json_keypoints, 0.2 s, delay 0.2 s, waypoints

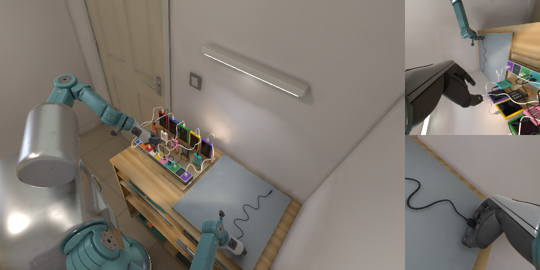R 507 -416 809, 16 6 -98, 36 -93 0, 16, tips 17 25 106, 17 69 108, 6 43 74. L 457 121 1103, 78 2 -62, -2 100 0, 17, tips 15 -25 124, 15 -69 125, 6 -44 74. Base. Camera 131 -503 1843, 50 50 -71, 77 -63 9
{"right": {"points": [487.1, -422.8, 927.6, 500.3, -399.1, 809.3, 513.0, -432.4, 809.5], "thumb": [16.6, 25.4, 105.8], "index": [17.0, 68.7, 107.6], "middle": [6.3, 43.4, 74.4]}, "left": {"points": [363.1, 119.1, 1177.8, 456.8, 139.8, 1103.5, 457.7, 103.0, 1103.4], "thumb": [14.8, -24.7, 124.4], "index": [15.3, -69.4, 125.2], "middle": [6.0, -43.6, 74.5]}, "base": [0.0, 0.0, 0.000]}

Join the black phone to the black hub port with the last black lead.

{"right": {"points": [486.7, -422.4, 923.8, 501.4, -401.9, 805.6, 511.7, -429.5, 805.8], "thumb": [17.5, 29.4, 105.8], "index": [17.9, 62.5, 107.6], "middle": [6.3, 43.6, 74.0]}, "left": {"points": [364.6, 119.0, 1177.6, 458.2, 139.6, 1103.2, 459.1, 103.0, 1103.1], "thumb": [15.0, -23.9, 124.4], "index": [14.9, -69.6, 124.9], "middle": [5.9, -43.6, 74.2]}, "base": [0.3, 0.1, 0.000]}
